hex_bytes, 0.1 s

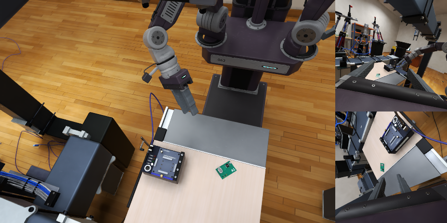R 0 647 372, 35 78 -53, -59 62 52, 39. L 433 483 449, -90 7 -43, -43 1 90, 110. Camera 798, -10 86 50, 99 12 0

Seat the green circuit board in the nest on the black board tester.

8527BF8BC7D47F867AA54800800800800800800000
